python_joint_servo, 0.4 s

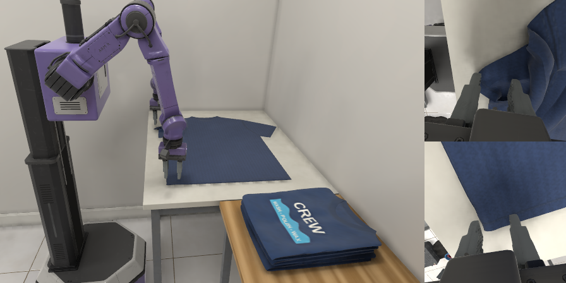R joints 136 6 1 124 -18 -14 -59, 388 -254 38, 0 0 -100, 99 -16 0, 38. L joints 138 -1 -2 133 23 -7 61, 346 252 39, 0 0 -100, 99 -16 0, 38. Torso joints 767. Base. Camera 347 -1206 638, 17 88 -44, 99 -16 6
right.servo_j([2.370, 0.103, 0.014, 2.170, -0.321, -0.251, -1.031])
right.gripper.move(0.038)
left.servo_j([2.408, -0.021, -0.029, 2.315, 0.407, -0.120, 1.058])
left.gripper.move(0.038)
torso.move(0.767)
base.move(0.000, 0.000, 0.000)

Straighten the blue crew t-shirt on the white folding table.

right.servo_j([2.306, 0.111, 0.018, 2.137, -0.408, -0.222, -1.120])
left.servo_j([2.340, -0.008, -0.024, 2.291, 0.469, -0.068, 1.117])
left.gripper.move(0.034)
